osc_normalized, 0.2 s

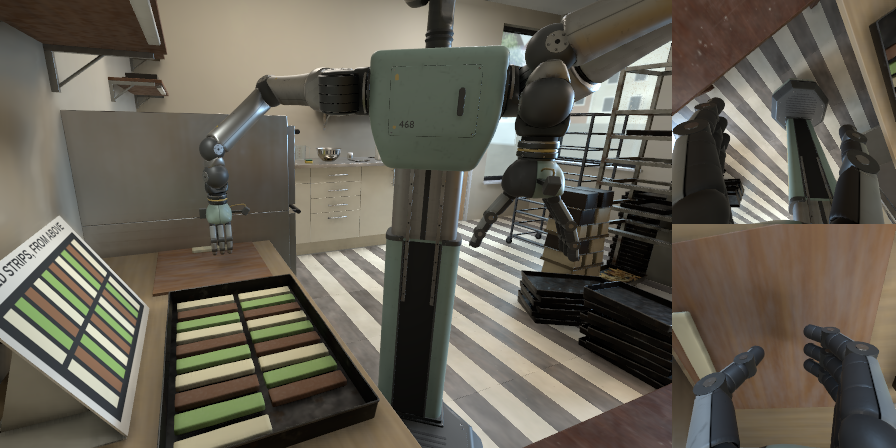R 54 -636 80, -4 -2 -100, 80 59 -5, 46, tips 0 -32 145, 23 31 147, 0 31 147, -23 31 147. L 360 174 276, 0 0 -100, 0 -100 0, 126, tips 0 76 145, 23 -74 147, 0 -74 147, -23 -74 147. Base. Camera 1014 14 472, -93 -25 -27, -27 96 2

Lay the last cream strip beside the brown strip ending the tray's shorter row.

[-0.208, -0.220, 0.002, 0.019, -0.006, -0.001, 0.27, 0.000, 0.000, 0.000, 0.000, 0.000, 0.000, 0.000, 0.000, 0.000, 0.000, 0.000, 0.000, 0.000, 0.000, 0.000, 0.000, 0.000, 0.000, -1.00, 0.000, 0.000, 0.000, 0.000, 0.000, 0.000, 0.000, 0.000, 0.000, 0.000, 0.000, 0.000, 0.000, 0.000, 0.000]
